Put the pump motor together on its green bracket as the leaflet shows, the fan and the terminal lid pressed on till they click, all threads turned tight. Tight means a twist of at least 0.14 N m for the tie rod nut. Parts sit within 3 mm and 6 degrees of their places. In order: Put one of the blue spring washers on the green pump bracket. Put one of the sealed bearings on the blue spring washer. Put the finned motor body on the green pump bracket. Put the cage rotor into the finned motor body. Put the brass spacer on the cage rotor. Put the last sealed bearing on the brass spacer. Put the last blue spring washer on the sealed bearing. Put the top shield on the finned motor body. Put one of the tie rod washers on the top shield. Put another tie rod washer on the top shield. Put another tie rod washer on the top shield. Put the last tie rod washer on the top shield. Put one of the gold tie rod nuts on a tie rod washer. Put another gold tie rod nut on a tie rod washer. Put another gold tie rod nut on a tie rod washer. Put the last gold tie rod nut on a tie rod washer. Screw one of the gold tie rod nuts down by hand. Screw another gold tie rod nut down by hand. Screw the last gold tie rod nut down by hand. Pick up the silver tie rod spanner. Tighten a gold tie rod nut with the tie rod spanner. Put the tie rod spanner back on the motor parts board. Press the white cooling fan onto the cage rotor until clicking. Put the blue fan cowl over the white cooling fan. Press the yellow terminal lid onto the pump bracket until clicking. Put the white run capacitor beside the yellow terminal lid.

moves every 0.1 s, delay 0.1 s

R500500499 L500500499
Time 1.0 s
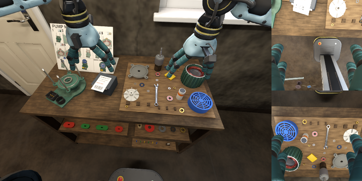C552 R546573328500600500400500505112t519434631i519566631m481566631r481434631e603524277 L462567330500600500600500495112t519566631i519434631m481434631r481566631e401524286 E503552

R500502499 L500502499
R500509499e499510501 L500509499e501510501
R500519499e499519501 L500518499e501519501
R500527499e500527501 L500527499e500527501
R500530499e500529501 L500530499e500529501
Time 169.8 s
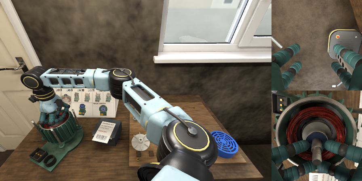C535 R412606343500600500515500599021t519482609i519519609m481508608r481492608e488555340 L398584169500600500547500588056t519536631i519464631m481463631r481536631e441562115 E438534

Ri500507501
hold
hold
hold
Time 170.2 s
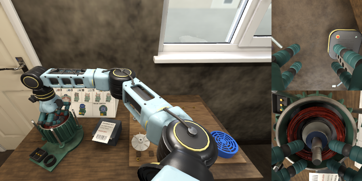C535 R411606343500600500515500599035t519474610i519525610m481525610r481475610e488555340 L398584169500600500547500588056t519536631i519464631m481463631r481536631e441562115 E438534

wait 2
R501486500
R502472501
R507462503
R515462506
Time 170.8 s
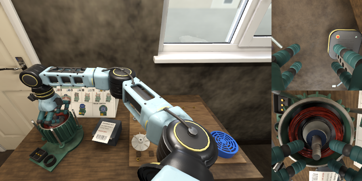C535 R412604343500600500515500599035t519474610i519526610m481526610r481474610e488553340 L398584169500600500547500588056t519536631i519464631m481463631r481536631e441562115 E438534

R529472512
R542486518
R553500524e550503521
R560511527e556504520
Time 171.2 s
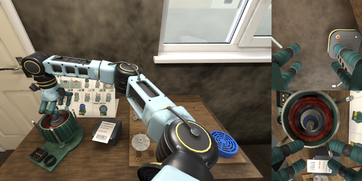C535 R419593346500600500515500599035t519474610i519526610m481526610r481474610e495551344 L398584169500600500547500588056t519536631i519464631m481463631r481536631e441562115 E438534

R563518528
R565521528
R565522528
R564522528
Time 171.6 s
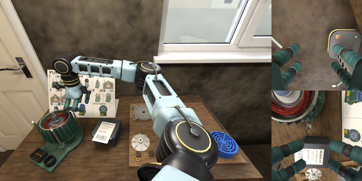C535 R434597354499600500515500599035t519474610i519526610m481526610r481474610e513553349 L398584169500600500547500588056t519536631i519464631m481463631r481536631e441562115 E438534

R561521527
R554518523
R538513516
hold
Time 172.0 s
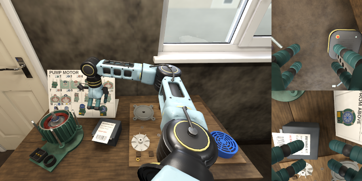C535 R456604363499600500515500599035t519474610i519526610m481526610r481474610e531556350 L398584169500600500547500588056t519536631i519464631m481463631r481536631e441562115 E438534

hold
hold
hold
hold
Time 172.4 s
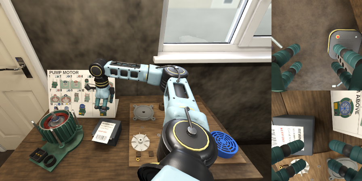C535 R461606366500600500515500599035t519474610i519526610m481526610r481474610e535557349 L397584169500600500547500588056t519536631i519464631m481463631r481536631e440562115 E438534

Ri500501500m500501500r500499500
Rt500491507i500509507m500509507r500491507
Rt500472515i500532516m500532515r500468515
Rt500453511i500556509m500555508r500445508
Rt500444495i500558495m500558495r500443495
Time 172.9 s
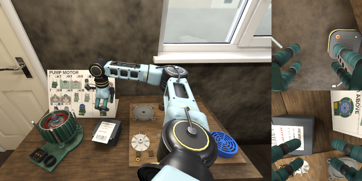C535 R461606366500600500515500599057t519463619i519536618m481536618r481464618e535557349 L397584169500600500547500588056t519536631i519464631m481463631r481536631e441562115 E438534

hold
Ri500520489m500520489r500479489
Rt500494495
Ri500504497
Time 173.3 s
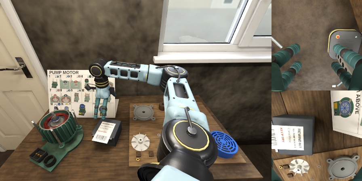C535 R461606366500600500515500599112t519409616i519588617m481591616r481413618e535557349 L397584169500600500547500588056t519536631i519464631m481463631r481536631e441562115 E438534

Rt500507504i500492505m500494504r500508505
Rt500513509i500487509m500487509r500513509
Rt500507504i500487508m500487509r500513509
Rt500505503i500495503m500495503r500505503
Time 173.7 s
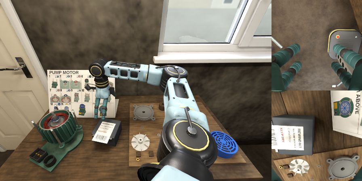C535 R461606366500600500515500599112t519415619i519588618m481588617r481413618e535557349 L397584169500600500547500588056t519536631i519464631m481463631r481536631e441562115 E438534

Rt500503501i500496502m500496501r500503501
Ri500497502m500497501r500502501
Ri500499500m500501500r500499499
Rt500504503i500495503m500496503r500504503
Rt500498499i500499500m500499500r500501500
Rt500502501i500494503m500494503r500507503
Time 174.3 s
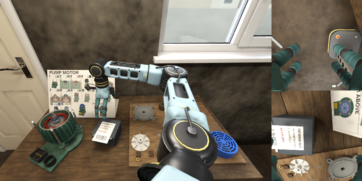C535 R461606366500600500515500599112t519422623i519580622m481581622r481420622e535557349 L397584169500600500547500588056t519536631i519464631m481463631r481536631e441562115 E438534

Rt500499499i500501500m500499500r500500499
Rm500501500r500499500
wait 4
R501499499
hold
hold
B502502497
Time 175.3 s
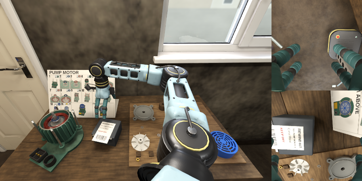C535 R461606366500600500515500599112t519421623i519579623m481579623r481421623e536556349 L397584169500600500547500588056t519536631i519464631m481463631r481536631e441562115 E438534

B509509487
B520519474
B530528462
B537535452
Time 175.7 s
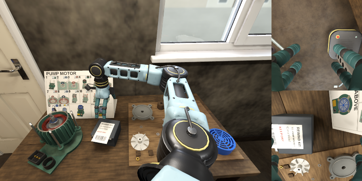C535 R460606366500600500515500599112t519421623i519579623m481579623r481421623e533557348 L397583169499600500547500588056t519536631i519464631m481463631r481536631e435562115 E438534

B542539445
B544541442
B544540443
B540537448
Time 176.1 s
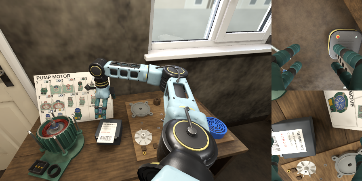C534 R461606366500600500515500599112t519421623i519579623m481579623r481421623e535557348 L397584169500600500547500588056t519536631i519464631m481463631r481536631e435562116 E438534

B534532455
B526525466
B516516478
B506506491
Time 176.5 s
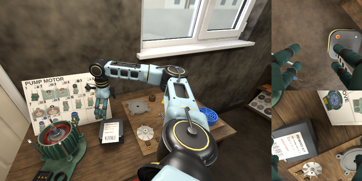C534 R462606366500600500515500599112t519421623i519579623m481579623r481421623e537556350 L398585169500600500547500588056t519536631i519464631m481463631r481536631e442562115 E438534

hold
hold
hold
hold
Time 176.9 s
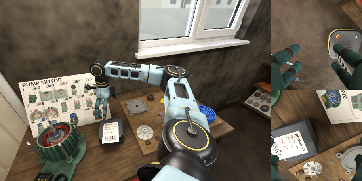C535 R461606366500600500515500599112t519421623i519579623m481579623r481421623e536556349 L398584169500600500547500588056t519536631i519464631m481463631r481536631e441563115 E438534

hold
hold
hold
R510502507500497500500
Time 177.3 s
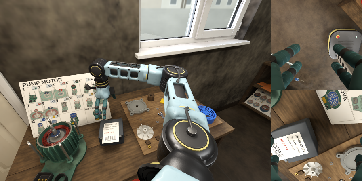C535 R461606366500600500515500599112t519421623i519579623m481579623r481421623e536556349 L398584169500600500547500588056t519536631i519464631m481463631r481536631e441562115 E438534

R519506516500493500500
R531510527500490500500
R540513534500487500500
R546514539500485500500
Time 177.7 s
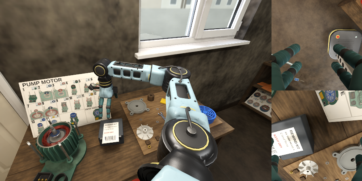C535 R465608370500600500509500600112t519421623i519579623m481579623r481421623e539557349 L398584169500600500547500588056t519536631i519464631m481463631r481536631e441562115 E438534

R548515540500484500500
R548515541501483500500
R548516541501483500500
R548516542501483500500
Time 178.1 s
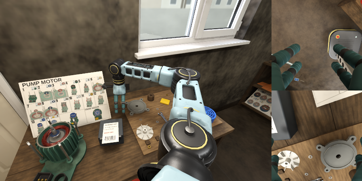C535 R479613382500600499492501600112t519421623i519579623m481579623r481421623e547558346 L397584169500600500547500588056t519536631i519464631m481463631r481536631e440562115 E438534

R548515541501484500500
R545514538501485500500
R541512533501487500500
R528508523501491500500
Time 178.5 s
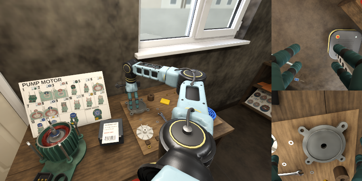C535 R494618396499600499474500597112t519421623i519579623m481579623r481421623e551558344 L397584169500600500547500588056t519536631i519464631m481463631r481536631e440562115 E438534

R516504512
hold
hold
hold
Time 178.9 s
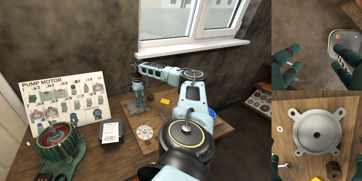C535 R501620401499600500466500594112t519421623i519579623m481579623r481421623e552558344 L397584169500600500547500588056t519536631i519464631m481463631r481536631e440562115 E438534

hold
R500509499
R499518499
R499528499500500499500
R499533500
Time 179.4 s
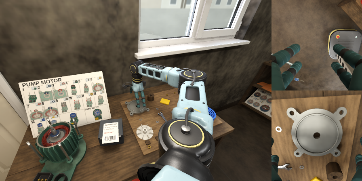C535 R501622402500600500466500594112t519421623i519579623m481579623r481421623e551558344 L397584169500600500547500588056t519536631i519464631m481463631r481536631e440562115 E438534

R500533500
R501530499
R500523499
R500516499
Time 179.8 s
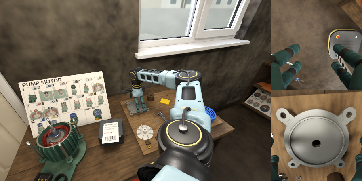C535 R501633402501600500466500594112t519421623i519579623m481579623r481421623e549559345 L397584169500600500547500588056t519536631i519464631m481463631r481536631e440562115 E438534

R501509499
hold
R501501499
hold
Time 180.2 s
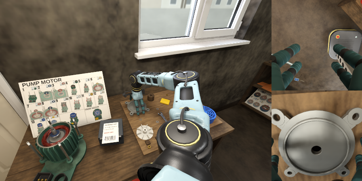C535 R501637402501600500466500594112t519421623i519579623m481579623r481421623e548560346 L397584169500600500547500588056t519536631i519464631m481463631r481536631e440562115 E438534

hold
Rt500503503i500494504m500494504r500506504
hold
Rt500504503i500494504m500494504r500506504
Rt500506504i500494504m500494504r500506504
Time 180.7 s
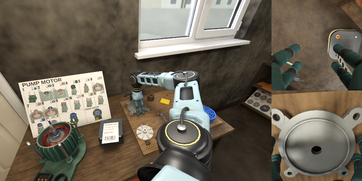C535 R501637402500600500466500594112t519423625i519576626m481576626r481425626e548560346 L397584169500600500547500588056t519536631i519464631m481463631r481536631e440562115 E438534

Rt500506503i500494503m500494503r500506503
Rt500506503i500493503m500494503r500506503
Rt500506503i500493502m500498501r500502501
Rt500499500i500499501
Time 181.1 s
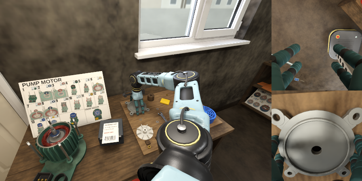C535 R501637402500600500466500594112t519430629i519570629m481570629r481430629e548560346 L397584169500600500547500588056t519536631i519464631m481463631r481536631e440562115 E438534

Rt500507503i500487505m500485505r500515505
Rt500517505i500472507m500471507r500530507
Rt500524505i500461506m500461506r500541506
Rt500523505i500461506m500461506r500540506
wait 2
E508500
E531501
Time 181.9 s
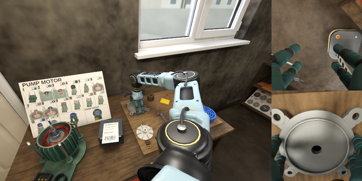C535 R501637402500600500466500594112t519433630i519567630m481568630r481433630e548560346 L397584169500600500547500588056t519536631i519464631m481463631r481536631e440562115 E438534

E564503
E596504
E617506
E622506
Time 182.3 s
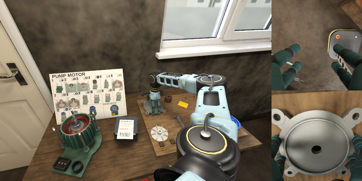C535 R538637397500600500488500599112t519433630i519567630m481568630r481433630e573560333 L387584192500600500565500576056t519536631i519464631m481463631r481536631e417562130 E451535

E608505
E579504
hold
hold
